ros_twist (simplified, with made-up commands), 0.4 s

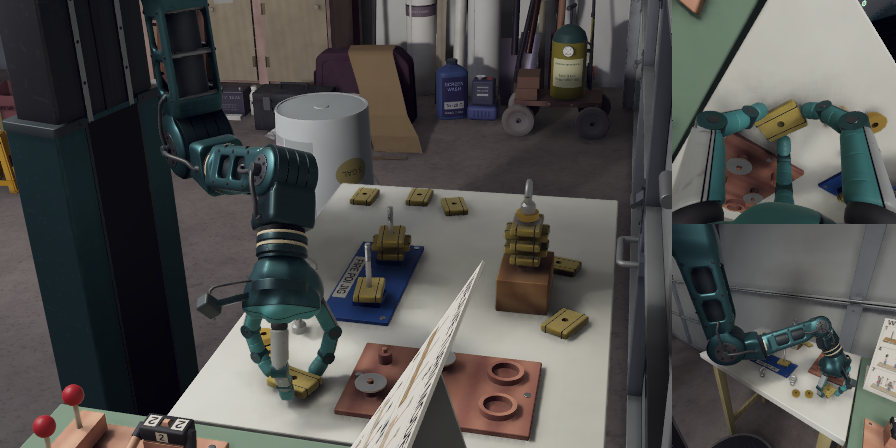R 362 -204 21, 0 0 -100, -40 91 0, 47, tips 0 -31 152, 27 16 152, -28 16 153. Base. Camera 904 -974 647, -47 78 -42, 87 50 -5

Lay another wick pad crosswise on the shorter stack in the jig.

twist: {linear: {x: -0.009, y: 0.154, z: 0.119}, angular: {x: -0.01, y: 0.00, z: 0.23}}
gripper: {position: 0.044}
thumb: {thumb_x: 0.000, thumb_y: 0.000, thumb_z: 0.000}
index: {index_x: 0.000, index_y: 0.000, index_z: 0.000}
middle: {middle_x: 0.000, middle_y: 0.000, middle_z: 0.000}
cmd_vel: {linear: {x: 0.000, y: 0.000}, angular: {z: 0.000}}
